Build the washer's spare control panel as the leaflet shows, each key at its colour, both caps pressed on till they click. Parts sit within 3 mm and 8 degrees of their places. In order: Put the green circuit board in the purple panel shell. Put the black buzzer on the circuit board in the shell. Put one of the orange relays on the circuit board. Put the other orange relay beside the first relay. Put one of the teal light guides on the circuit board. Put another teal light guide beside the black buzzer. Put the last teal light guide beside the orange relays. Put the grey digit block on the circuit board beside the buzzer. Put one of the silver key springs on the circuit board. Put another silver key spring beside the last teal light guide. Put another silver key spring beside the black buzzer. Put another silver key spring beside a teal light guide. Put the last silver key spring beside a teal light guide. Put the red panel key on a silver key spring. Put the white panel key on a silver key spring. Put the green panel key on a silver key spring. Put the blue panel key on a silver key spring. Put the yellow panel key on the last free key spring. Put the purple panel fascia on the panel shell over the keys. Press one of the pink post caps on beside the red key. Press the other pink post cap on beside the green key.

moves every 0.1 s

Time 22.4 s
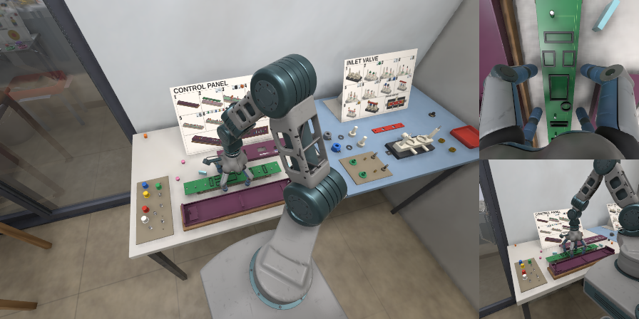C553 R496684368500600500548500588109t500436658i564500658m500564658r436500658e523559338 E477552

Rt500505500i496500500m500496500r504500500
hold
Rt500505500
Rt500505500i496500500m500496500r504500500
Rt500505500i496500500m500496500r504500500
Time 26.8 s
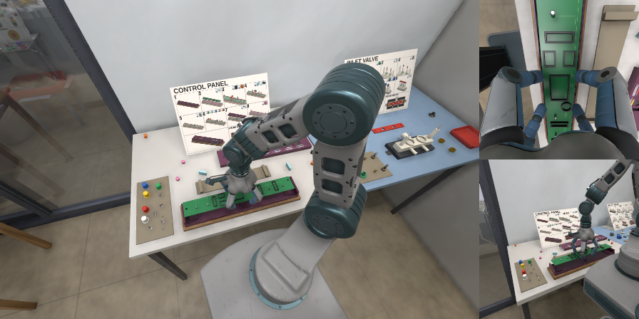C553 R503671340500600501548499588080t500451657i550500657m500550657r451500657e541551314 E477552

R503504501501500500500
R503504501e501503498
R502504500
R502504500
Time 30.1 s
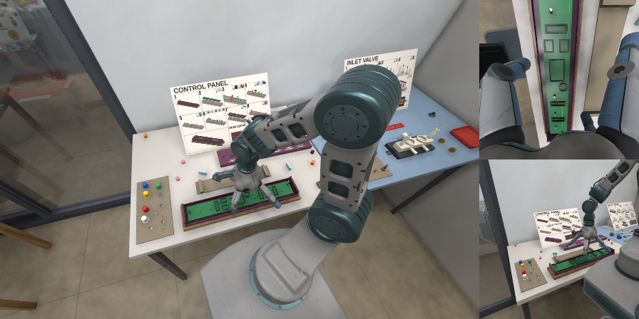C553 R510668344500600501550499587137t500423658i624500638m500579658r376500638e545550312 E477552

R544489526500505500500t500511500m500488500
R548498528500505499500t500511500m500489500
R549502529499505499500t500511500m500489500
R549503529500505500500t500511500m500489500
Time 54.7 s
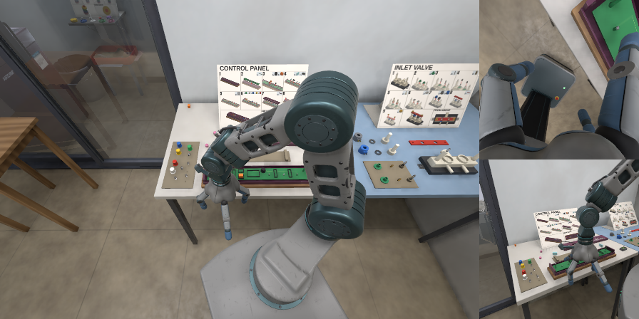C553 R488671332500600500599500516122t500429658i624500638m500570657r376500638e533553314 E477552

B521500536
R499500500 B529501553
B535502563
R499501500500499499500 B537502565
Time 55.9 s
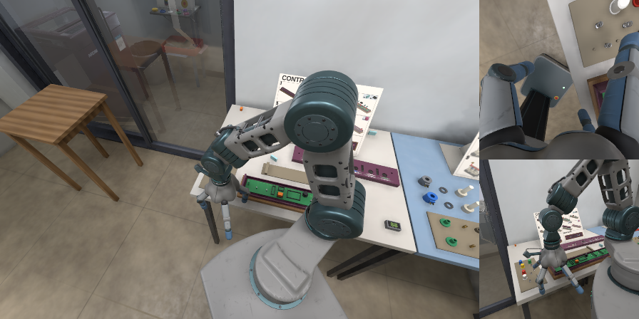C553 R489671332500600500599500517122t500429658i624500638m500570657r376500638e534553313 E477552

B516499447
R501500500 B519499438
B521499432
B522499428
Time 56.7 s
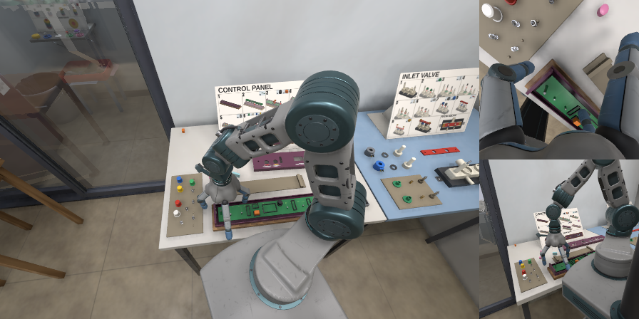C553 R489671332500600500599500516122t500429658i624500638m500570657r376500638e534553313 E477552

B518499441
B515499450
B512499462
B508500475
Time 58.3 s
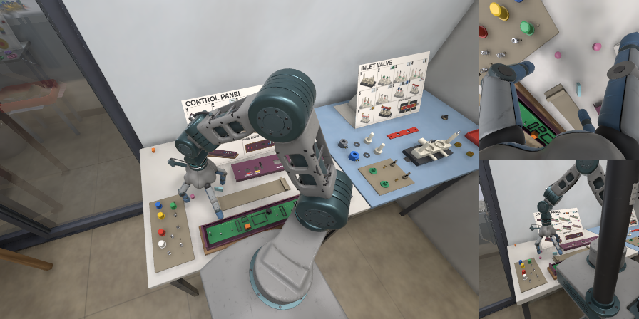C553 R468670346500600499584500555122t500429658i624500638m500570657r376500638e519558323 E477552

R455500530501474501500
R454500530501474501500
R455500530500474501500
R455500529500474501500e465522520
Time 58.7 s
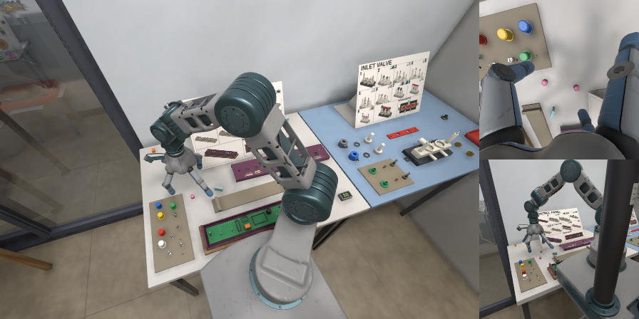C553 R451670357500600499560501580122t500429658i624500638m500570657r376500638e503566333 E477552

R455500529501474501500e466525518
R455500530501475501500
R455500530501475501500
R455501530501474500500
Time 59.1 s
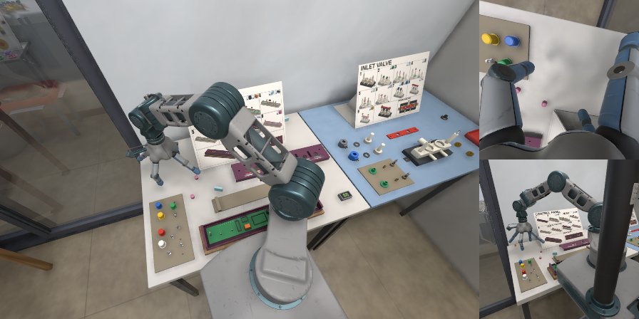C553 R432670370500600498526501596122t500429658i624500638m500571657r376500638e488576341 E477552

R456500531501474500500
R461500536501474501500
R466501541501474501500
R474501541501476501500
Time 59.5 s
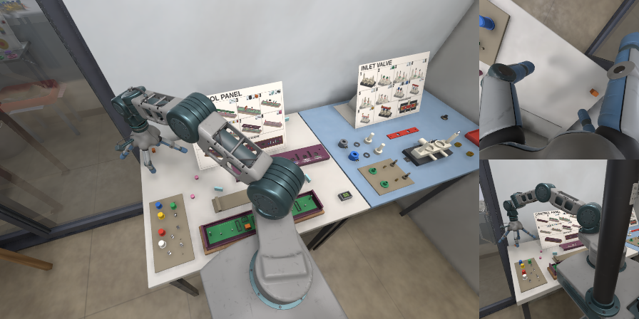C553 R413670386501600499483501599122t500429658i624500638m500571657r376500638e472588349 E477552

R480502535501480501500
R488506524501487501500
R494511513501494500500
R498510506501498500500
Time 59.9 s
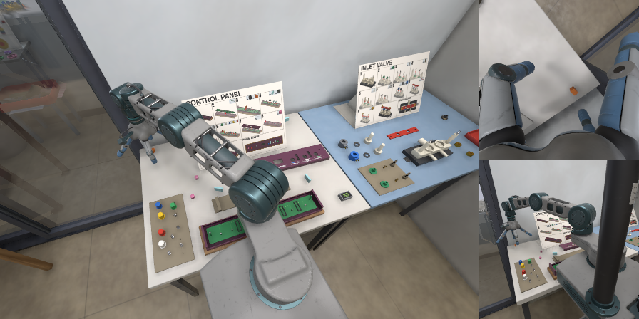C553 R407672397501600499462501593122t500429658i624500638m500571657r376500638e463599353 E477552

R499506502
hold
hold
hold
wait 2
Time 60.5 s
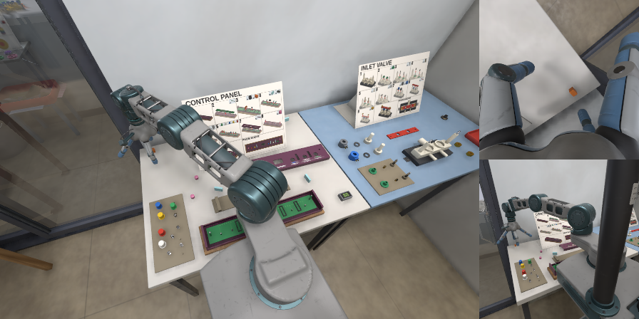C553 R407674397501600499462501593122t500429658i624500638m500571657r376500638e463600353 E477552

hold
hold
R498508497501502500500
R495516495501503501500
R496520495500503501500e500511500
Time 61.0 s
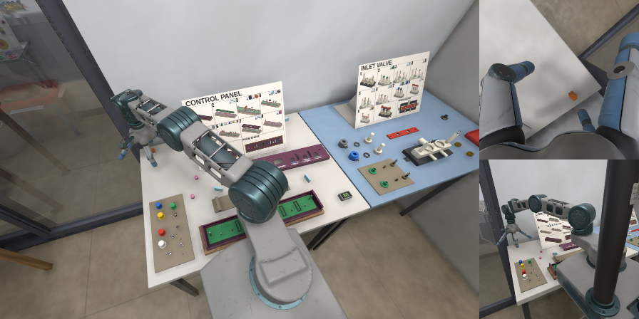C553 R406678396500600500465500594122t500429658i624500638m500571657r376500638e462600352 E477552

R498520498
R500518500
R500513500
R500507500
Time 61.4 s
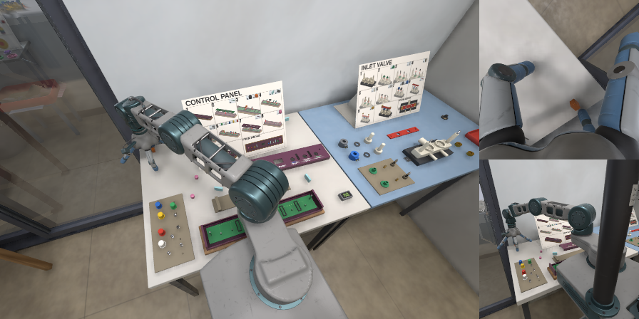C553 R406684396500600500466500594122t500429658i624500638m500571657r376500638e462604353 E477552

hold
hold
hold
Rt500512500m500488500
hold
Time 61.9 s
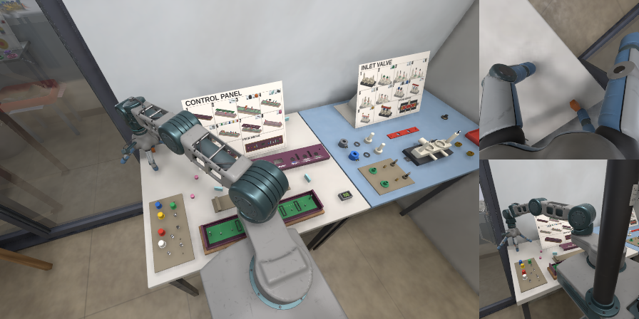C553 R406685396500600500466500594111t500435658i624500638m500565657r376500638e462605353 E477552

Rt500512500m500488500
Rt500512500m500488500
Rt500512500m500488500
Rt500512500m500488500
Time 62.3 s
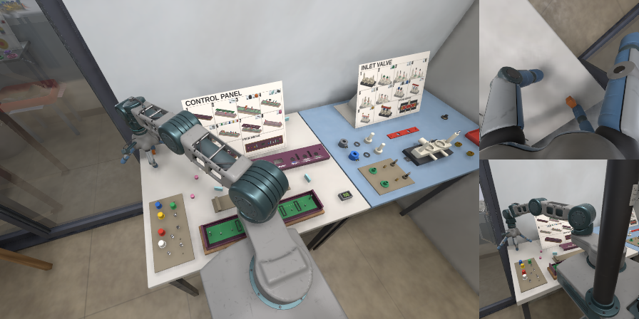C553 R406685396500600500466500594085t500449658i624500638m500553657r376500638e462604353 E477552

Rt500512500m500488500
Rt500512500m500488500
Rt500512500m500488500
Rt500513500m500488500
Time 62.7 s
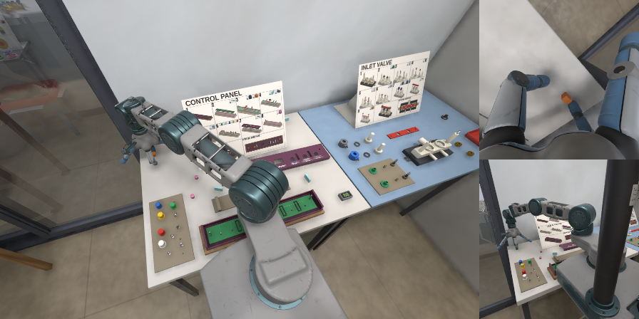C553 R406685396500600500466500594053t500465658i624500638m500537658r376500638e462604353 E477552

Rt500513500m500488500
Rt500506500m500488500
Rt500505500m500495500
Rm500495500
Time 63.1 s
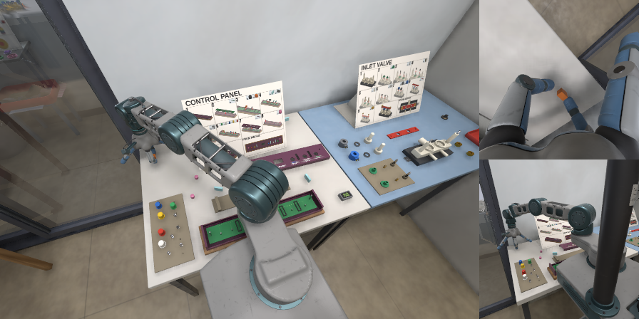C553 R406685396500600500466500594032t500475658i624500638m500526658r376500638e462604353 E477552

Rt500504498m500496498
Rt500509496i497500502m500488495r503500502
Rt500503499i499500500m500496499r501500500
Rt500505498i497500503m500492497r503500503
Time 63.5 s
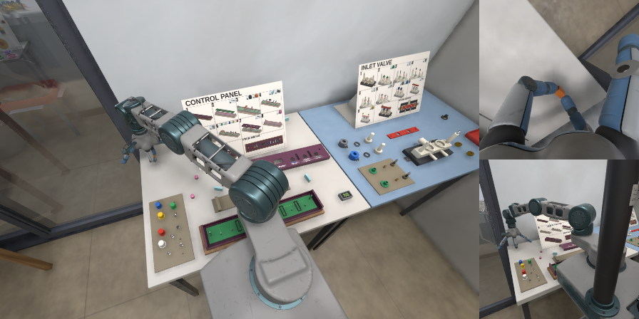C553 R406685396500600500466500594018t500482655i622500639m500519655r378500639e462604353 E477552

Rt500506497i494500505m500489495r506500505
Rt500495502i502500498m500504502r498500498
Rt500493503m500507503
Rt500496502i504500496m500505502r496500496
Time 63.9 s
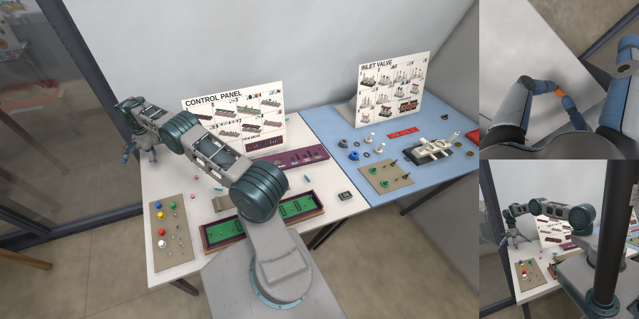C553 R406685396500600500466500594024t500478657i623500639m500521656r377500639e462604353 E477552

Rt500503499i498500502m500496499r502500502
Rt500501500i499500501m500501501r501500501
Rt500504500i501500499m500498501r499500499
Rt500503501m500498501
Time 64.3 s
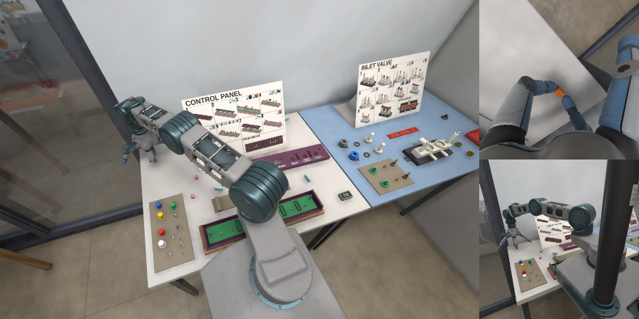C553 R406685396500600500466500594020t500481657i623500639m500520657r377500639e462604353 E477552

hold
Rt500504500m500496500
Rt500505500m500496500
Rt500502499m500497499
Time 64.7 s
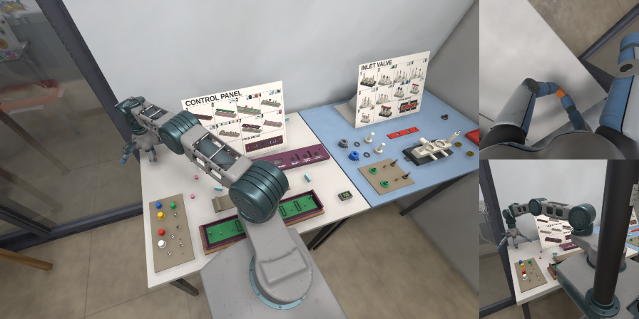C553 R406684396500600500466500594015t500484658i624500638m500518658r376500638e462604353 E477552

Rt500504497i498500502m500493496r502500502
Ri496500504m500492495r504500504
Rt500506498i494500505m500491496r506500505
Ri493500505r507500505
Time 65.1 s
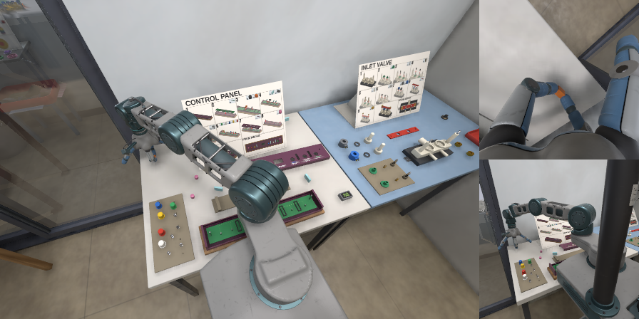C553 R406685396500600500466500594014t500484657i619500642m500517657r381500642e462604353 E477552

R500497500i493500505m500492497r507500505
R500486499i493500505r507500505
R504474497500503500500
R513465491500511500500i495500503r505500503
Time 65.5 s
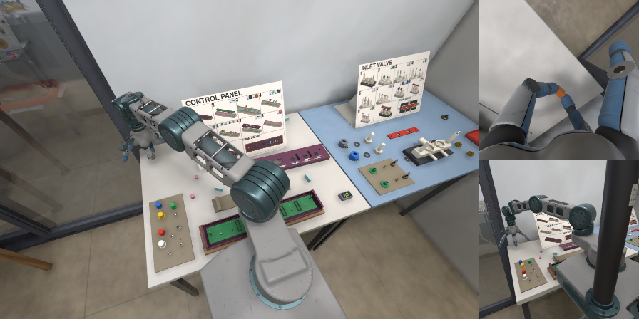C553 R407677395499600500469500595014t500485658i612500647m500517658r388500647e463601352 E477552

R524466484500520500500i495500503r505500503
R534477476500529500500e537462489
R541490470499536499500e541465486
R544497468499539499500i497500502r503500502e542467483
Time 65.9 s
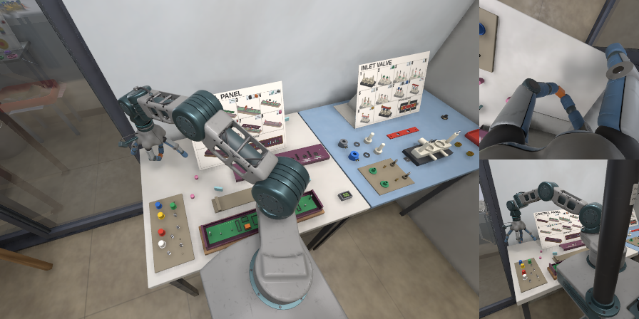C553 R419670386500600501506499600014t500485658i608500649m500517658r392500649e477585348 E477552

R545499467499540500500e541471483
R545500467499540500500
R545500468499538500500i497500502r503500502
R545500468499535500500
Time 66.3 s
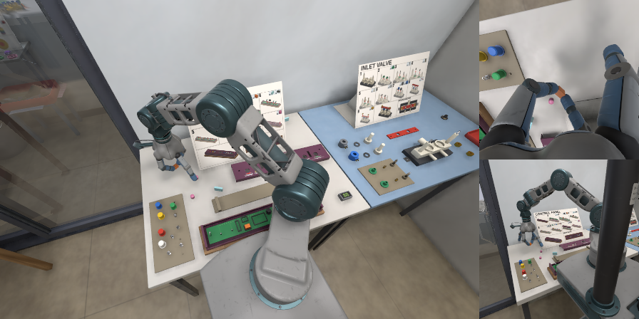C553 R440670371500600501564499577014t500485658i605500651m500517658r395500652e494573339 E477552

R546500469499532500500
R547500471499528499500i498500502r502500502
R547500472499523499500
R548500473499518499500
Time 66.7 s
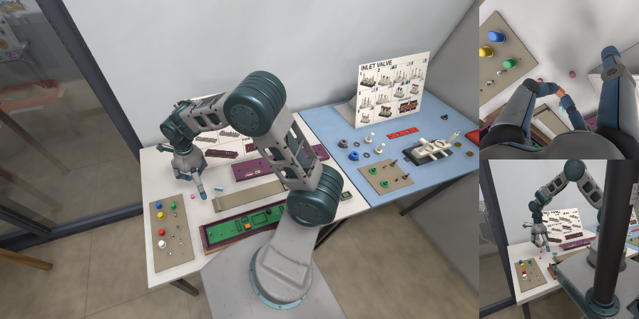C553 R460670359500600501589499546014t500485658i603500653m500517658r397500653e510563331 E477552

R549499475499513500500
R549500476499508500500
R549500477499504499500
R550500478
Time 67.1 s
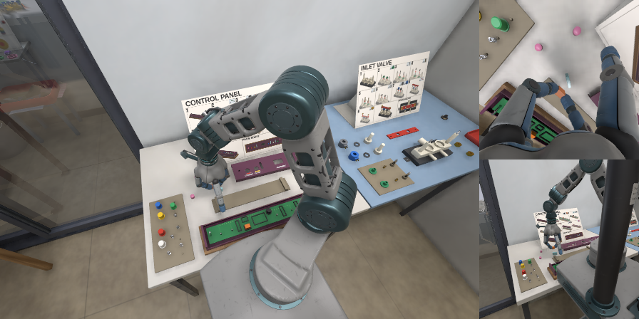C553 R481670349500600501593500537014t500485658i603500654m500517658r398500654e525556323 E477552

R549500479
R546500480
R539502483e527495482
R524507490
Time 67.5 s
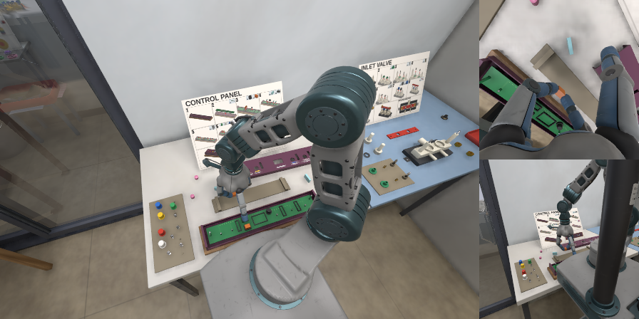C553 R499670341500600501593500537014t500485658i602500654m500517658r398500654e539552314 E477552

R511510495
R502507499
R501502500
hold
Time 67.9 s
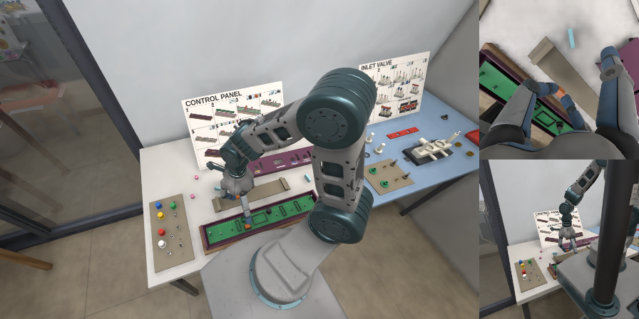C553 R500672340500600500593499537014t500485658i602500654m500517658r398500654e539553314 E477552

hold
B498500500
B488500500
B472500500
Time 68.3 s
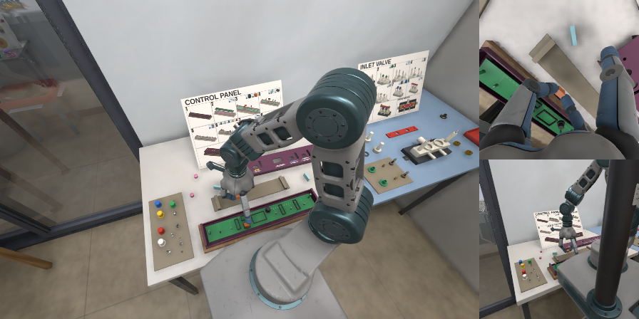C553 R501673340501600500593499537014t500485658i602500654m500517658r398500654e539553315 E477552

B459500500
B456500501
B462500501
B475500501
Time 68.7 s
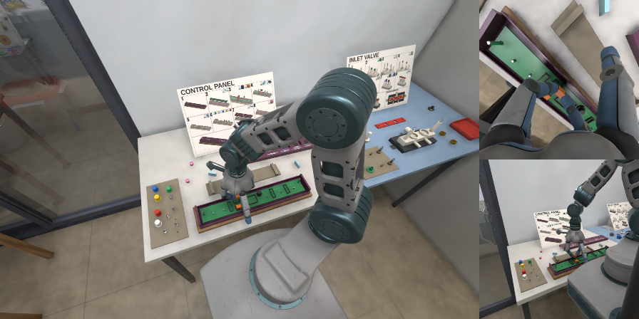C553 R500672340501600501593499537014t500485658i602500654m500517658r398500654e539553316 E477552

hold
hold
hold
hold
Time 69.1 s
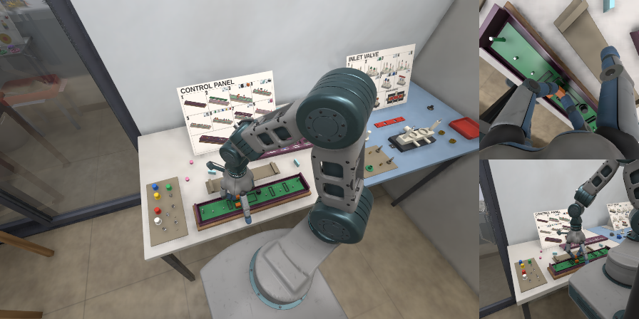C553 R500672340501600500593499537014t500485658i602500654m500517658r398500654e539553314 E477552

hold
hold
hold
hold
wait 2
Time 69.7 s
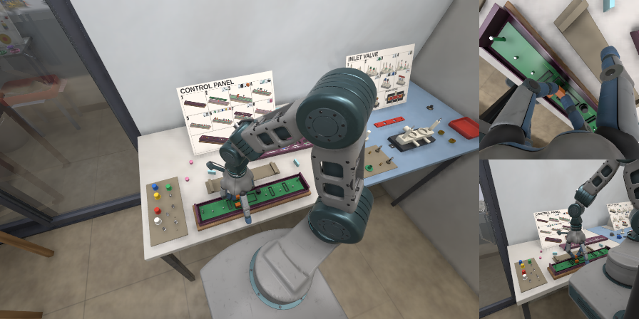C553 R500672340501600500593499537014t500485658i602500654m500517658r398500654e539553314 E477552

R499501500
R497502501
R495503501
R494503501500501500500
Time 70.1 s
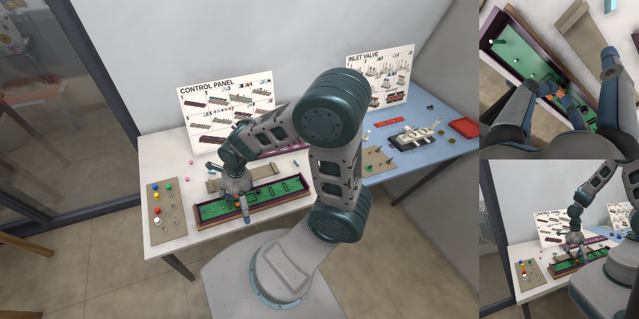C553 R499673340501600500593499537014t500485658i602500654m500517658r398500654e538553315 E477552

R496504501
R498505501
R500506500
R500506500
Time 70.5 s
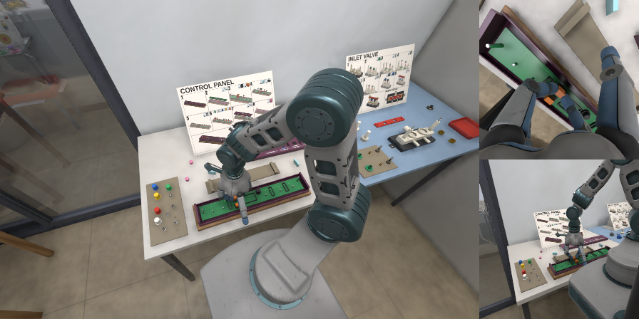C553 R498676341501600500593499536014t500485658i602500654m500517658r398500654e536554316 E477552

R500504500
R500502500
hold
hold
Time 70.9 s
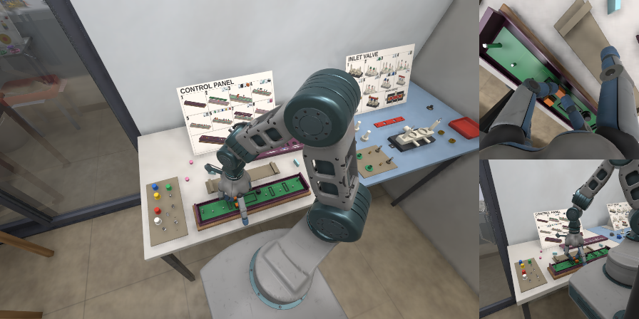C553 R498677341501600500593499536014t500485658i602500654m500517658r398500654e535554317 E477552

R500499500t500503499m500493497
Rt500501499m500498499
R500499500t500499500m500501500
Rt500497500m500504500
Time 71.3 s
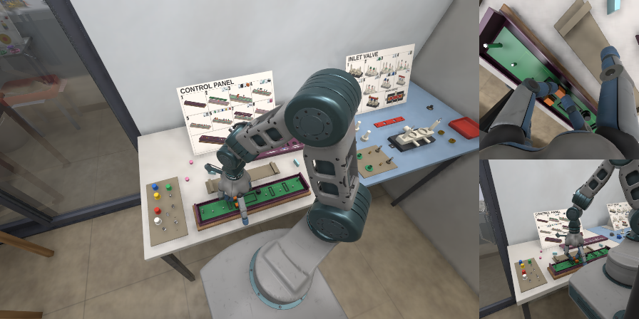C553 R498676341501600500593499536016t500483658i602500654m500518658r398500654e535554317 E477552

Rt500496500m500505500
hold
Rt500497500i510500494m500501500r490500494
Ri513500491r487500491
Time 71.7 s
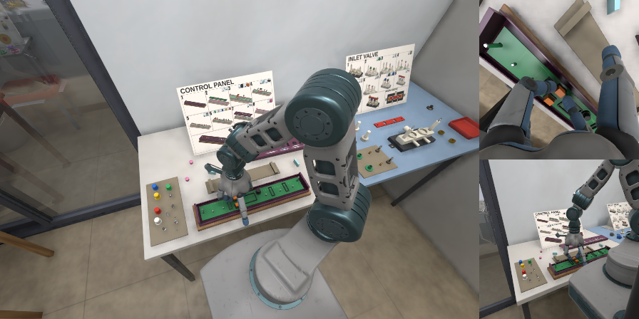C553 R498676341501600500593499536023t500480658i604500653m500522658r396500653e535554316 E477552

R500495500i512500492r488500492
R500484500i507500495r493500495
R500471500i507500495r493500495
R500462500i506500495r493500495
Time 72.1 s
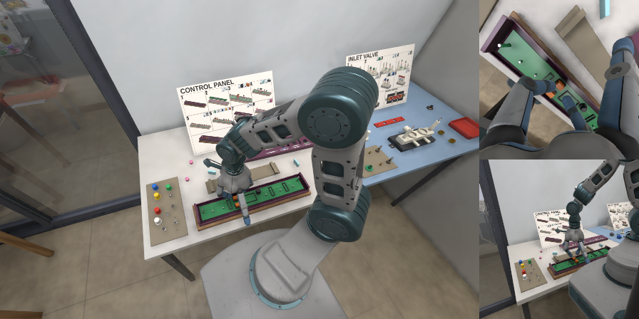C553 R498668341500600501593500536024t500479658i618500643m500522658r382500643e540552314 E477552

R500462500i506500495r494500495
R500471500i504500496r496500496
R500483500i503500497
R500493500r498500498
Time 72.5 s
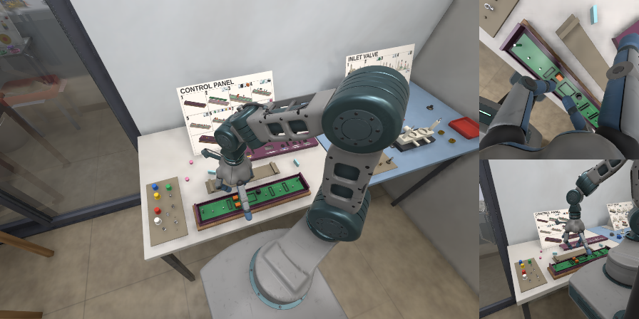C553 R498657341500600501593500536024t500478658i623500639m500522658r377500639e547549309 E477552

hold
hold
hold
B508500495
B523500486
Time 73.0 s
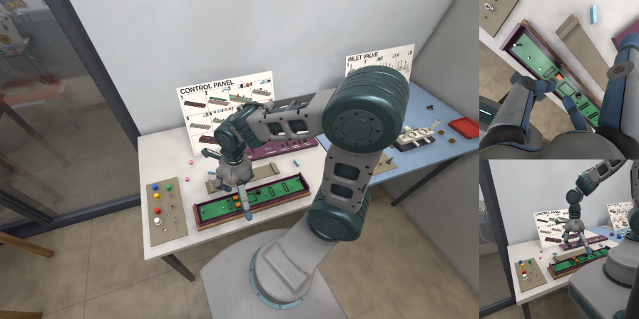C553 R498657341501600501593499536024t500478658i623500639m500522658r376500638e547549310 E477552

B537499476
R500501503 B544499470
B543499472
B534499479
